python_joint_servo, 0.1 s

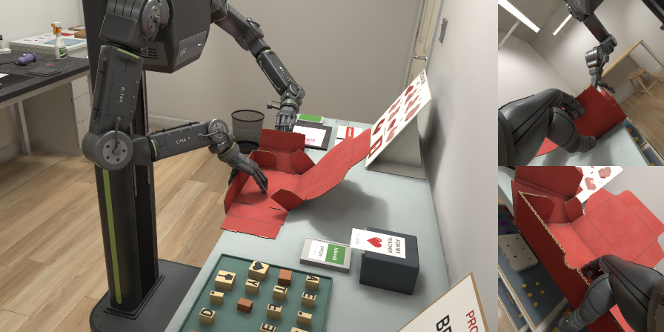R joints -8 26 -51 117 -16 -62 45, 311 -50 814, 2 0 -100, 96 28 2, 81, tips 13 -7 103, 18 89 104, 3 88 105, -11 90 102, -23 87 86. L joints 27 64 -69 93 -26 50 60, 351 189 888, 3 -56 -83, -4 82 -56, 41, tips 13 -13 105, 18 -66 105, 3 -68 106, -11 -66 102, -24 -67 92. Torso joints 834. Base. Camera 590 -1135 1430, -22 87 -44, 96 27 5
right.servo_j([-0.147, 0.461, -0.882, 2.048, -0.286, -1.087, 0.782])
right.gripper.move(0.081)
right.move_thumb(0.013, -0.007, 0.103)
right.move_index(0.018, 0.089, 0.104)
right.move_middle(0.003, 0.088, 0.105)
right.move_ring(-0.011, 0.090, 0.102)
right.move_little(-0.023, 0.087, 0.086)
left.servo_j([0.465, 1.123, -1.211, 1.628, -0.457, 0.866, 1.039])
left.gripper.move(0.041)
left.move_thumb(0.013, -0.013, 0.105)
left.move_index(0.018, -0.066, 0.105)
left.move_middle(0.003, -0.068, 0.106)
left.move_ring(-0.011, -0.066, 0.102)
left.move_little(-0.024, -0.067, 0.092)
torso.move(0.834)
base.move(0.000, 0.000, 0.000)

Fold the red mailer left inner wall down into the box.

right.servo_j([-0.137, 0.458, -0.884, 2.031, -0.259, -1.091, 0.773])
right.gripper.move(0.080)
right.move_thumb(0.013, -0.006, 0.104)
right.move_middle(0.006, 0.087, 0.107)
right.move_little(-0.024, 0.088, 0.085)
left.servo_j([0.510, 1.103, -1.250, 1.727, -0.533, 0.745, 1.143])
left.move_thumb(0.014, -0.014, 0.104)
left.move_middle(0.003, -0.067, 0.106)
base.move(0.000, 0.000, 0.001)
